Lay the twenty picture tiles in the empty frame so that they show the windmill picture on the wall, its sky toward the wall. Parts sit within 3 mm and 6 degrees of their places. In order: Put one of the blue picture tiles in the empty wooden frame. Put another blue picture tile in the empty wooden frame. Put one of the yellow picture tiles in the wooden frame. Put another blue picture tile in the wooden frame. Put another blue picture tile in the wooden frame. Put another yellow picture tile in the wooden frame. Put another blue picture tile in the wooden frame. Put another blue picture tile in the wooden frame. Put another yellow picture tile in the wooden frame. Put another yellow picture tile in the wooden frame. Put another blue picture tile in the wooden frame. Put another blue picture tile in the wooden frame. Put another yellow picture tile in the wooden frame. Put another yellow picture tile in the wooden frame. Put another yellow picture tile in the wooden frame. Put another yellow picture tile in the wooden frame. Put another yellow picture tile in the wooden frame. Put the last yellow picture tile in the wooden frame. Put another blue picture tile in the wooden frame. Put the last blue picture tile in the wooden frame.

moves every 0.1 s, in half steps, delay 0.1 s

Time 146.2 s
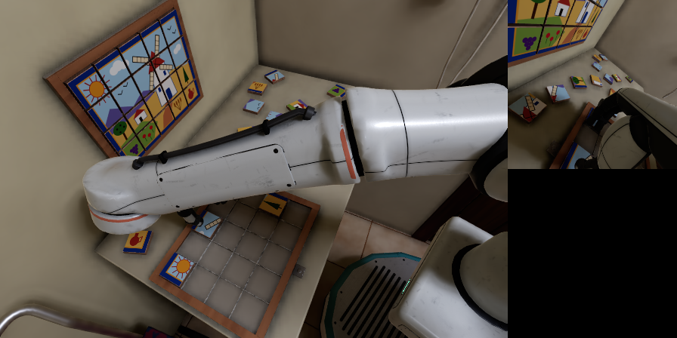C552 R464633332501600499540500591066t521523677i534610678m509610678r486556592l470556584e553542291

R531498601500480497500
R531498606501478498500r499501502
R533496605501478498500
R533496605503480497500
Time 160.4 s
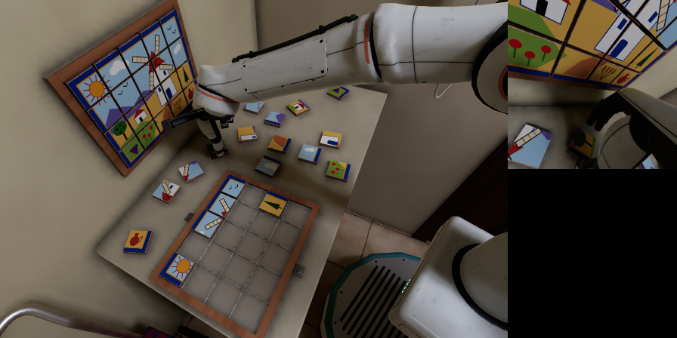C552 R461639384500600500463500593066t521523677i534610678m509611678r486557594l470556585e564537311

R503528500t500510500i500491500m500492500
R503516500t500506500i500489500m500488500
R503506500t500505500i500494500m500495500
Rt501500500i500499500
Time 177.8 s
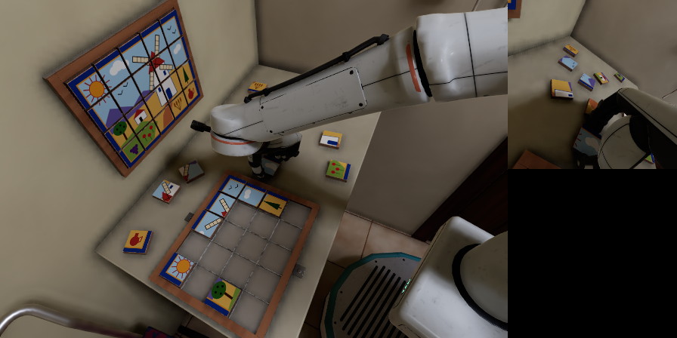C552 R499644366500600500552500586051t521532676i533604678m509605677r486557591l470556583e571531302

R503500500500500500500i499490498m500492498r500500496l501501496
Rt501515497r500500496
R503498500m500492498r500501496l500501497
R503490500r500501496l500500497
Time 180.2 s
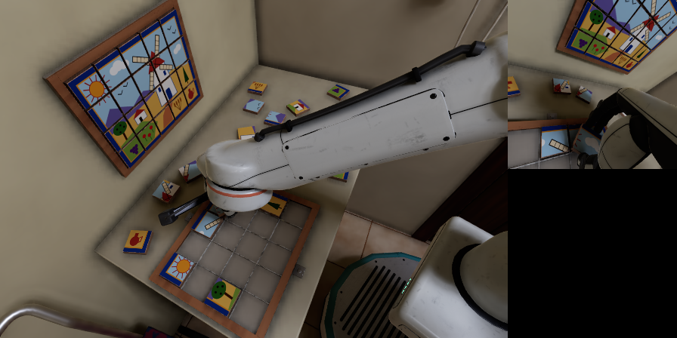C552 R473633333501600501461500592049t521532676i534603678m509604677r485561579l469559572e582524291

R469498453497462503500
R469496456499464502500
R467496455499464502500
R467498455497462503500
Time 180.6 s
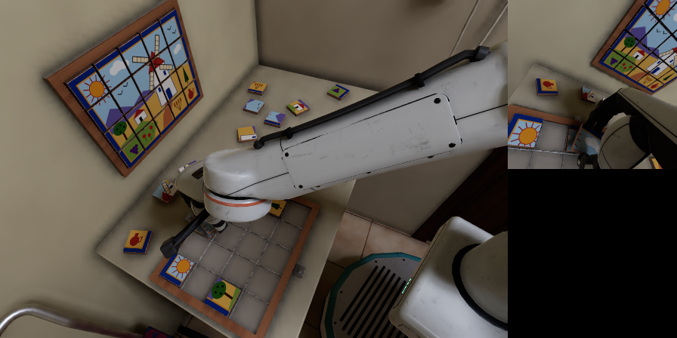C552 R465633322501600501436500577049t521532676i534603678m509604677r485561579l469559572e582524290

R469498456497464503500
R472502461499468502500
R477508468499472502500
R484510476499480502500
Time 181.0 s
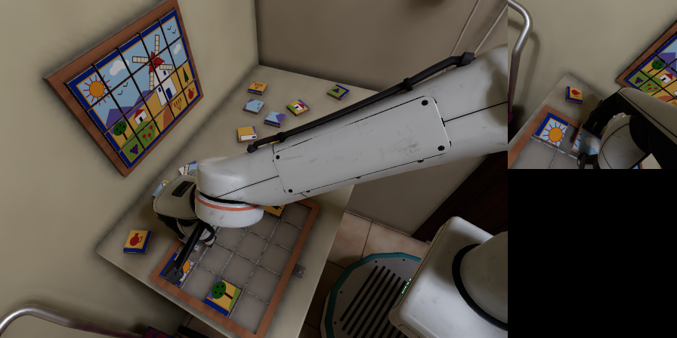C552 R458634313501600501418500557049t521532676i534603678m509604677r485561579l469559572e580525290

R490506487499490502500
R497502495497496503500
hold
R503498503499500502500
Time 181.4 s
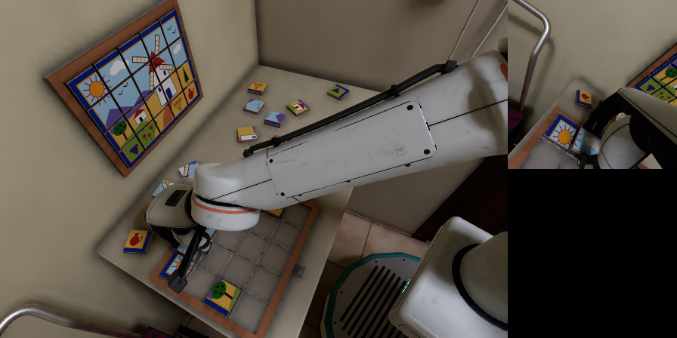C552 R455636309500600500412500548049t521532676i534603678m509604677r485561579l469559572e578526290

hold
R503498503
R505508504502500507500
R507520501503500513500t501512498i499493499m500495499
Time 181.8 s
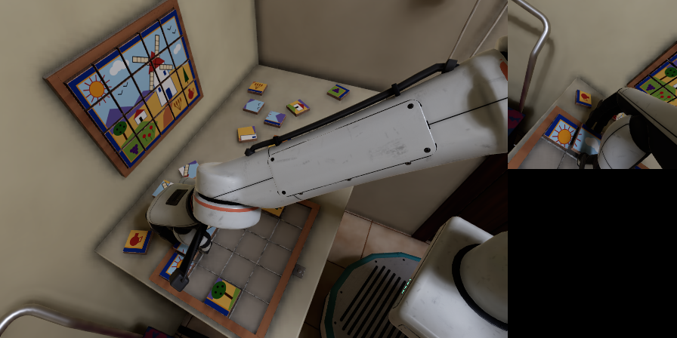C552 R455636309499600500412499548049t521532676i534603678m509604677r485561579l469559572e578526290

R508522499504500511500t500504500i500498500m500498500
R507514498502500507500t500499500i500501500m500501500
R504506498t500499500i500501500m500501500
R503500500502500501500t500499500i500502500m500502500
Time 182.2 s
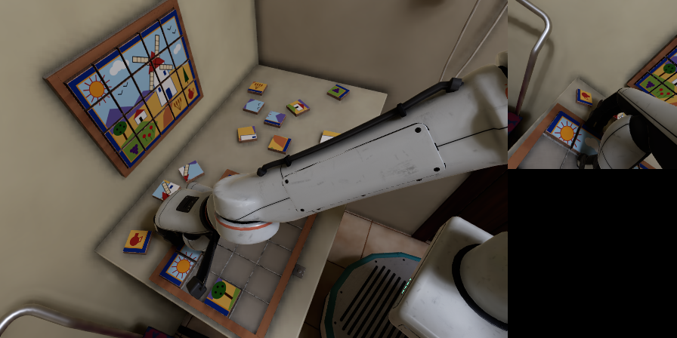C552 R455641309492600502412492548052t521531677i534604678m509605678r485561579l469559572e579525290

Rt500498500i500502500m500502500
Rt500497500r500499502l500499502
Rt500497500r501495505l501496504
Rr500497508l500499506
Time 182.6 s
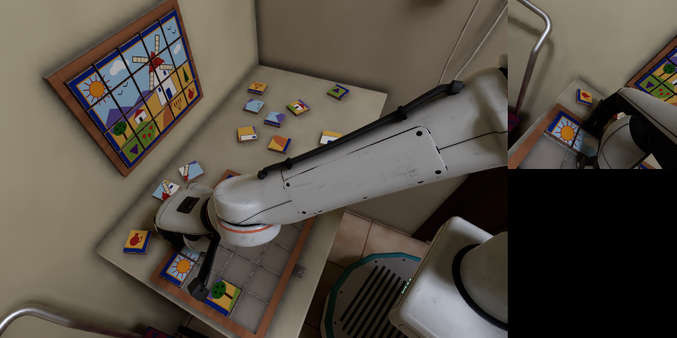C552 R455641309492600503412492548057t521528677i534606678m509607678r486560580l468559573e579525289

R502496501t500497500i500502500m500501500r500499505l501499504
R502480501498500496500t500495500i500504500m500504500r500500504l501499508
R499464502496500492500r500500503
R489466504498498490500r500500503l501499505
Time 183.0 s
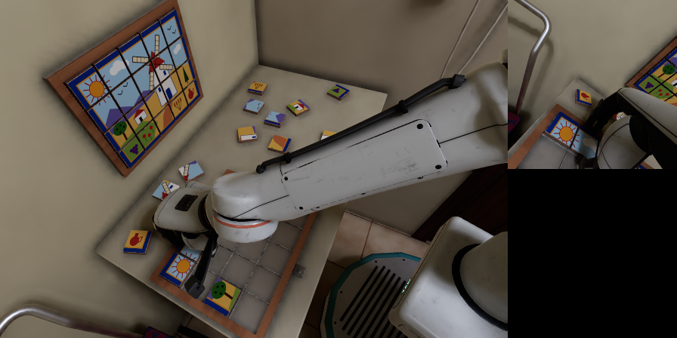C552 R455638309494600502412494548063t521524677i534609678m509609678r486557588l469556581e580525289

R479482503499494489500r500500503
R460490501505486491500r500500503
R445488501511480496500r500500503
R432490501515478497500r500500503
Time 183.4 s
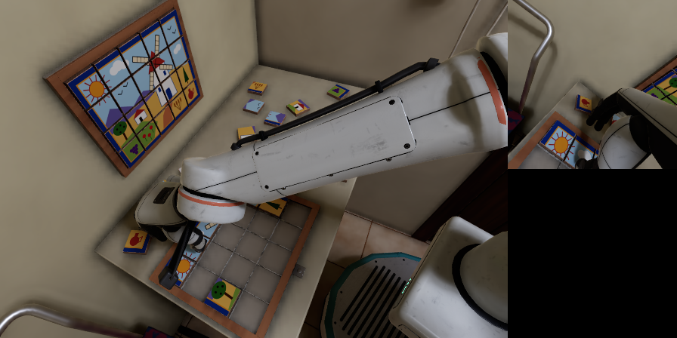C552 R450634310501600502410500543066t521523677i534610678m509611678r486557591l470555584e575527290

R428494503517476498500
R422498503518474500500
R425500503519474503500
R433510502516478503500
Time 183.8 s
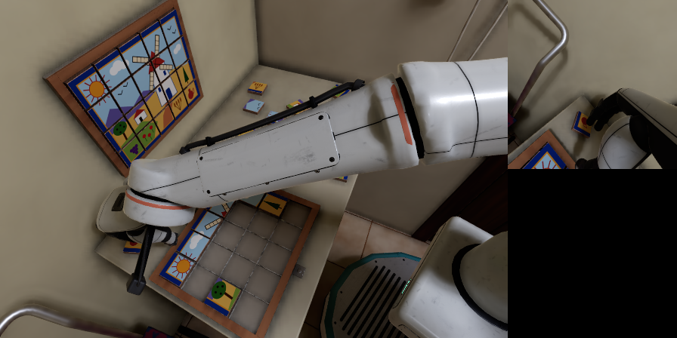C552 R432634312503599517403499523066t521523677i534610678m509611678r486557594l470555584e563534291

R446520502513482503500
R463520501509486505500
R479512501506490505500
R492504501
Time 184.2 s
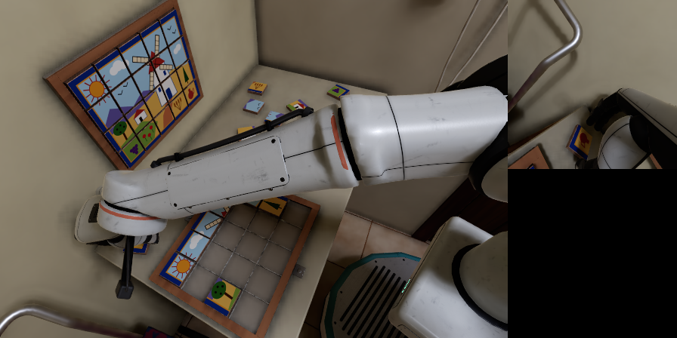C552 R421638312500597525401497510066t521523677i534610678m509611678r486557594l470555584e553542291

hold
hold
hold
R503514500
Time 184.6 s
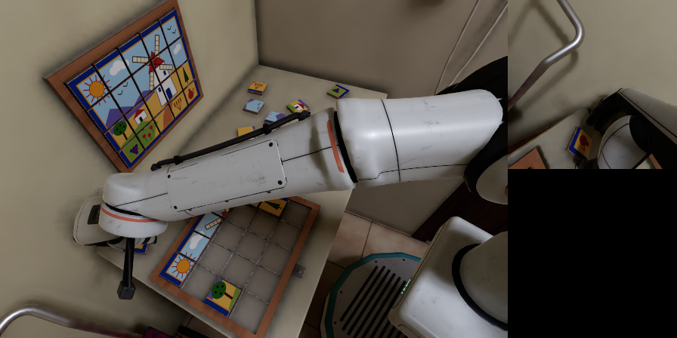C552 R420638313499597526401496509066t521523677i534610678m509611678r486557594l470555584e552543291

R504530498500498500500t500503500i500497500m500498500
R506530499t500505500i500495500m500495500
R503514500i500495500
R503504500t500504500i500495500m500495500
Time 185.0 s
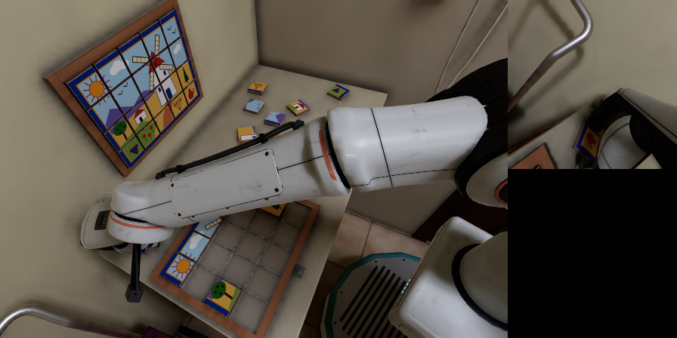C552 R420643312498597526400496509060t521526677i534607678m509608678r486557594l470555584e551544291

Rt501504500m500496500
Rt501504500
Rt501506499i499496499r500500499
Rt502512498i499492499m500495499r500500496l501501497
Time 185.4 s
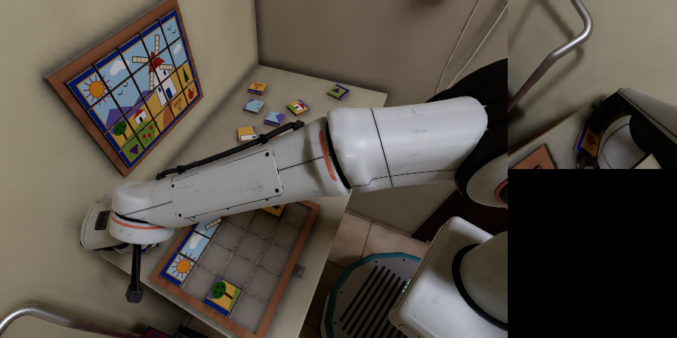C552 R420643312498597526400496509054t520528677i534604678m509603678r486557594l470555584e551544291

R504502501t502518497i499490498m500492498l501501496
R513502500t502515497r500500496
R523502501t501510498i499493499m500497499
R527502499t500502499i500497499m500499500r500500501l500500501
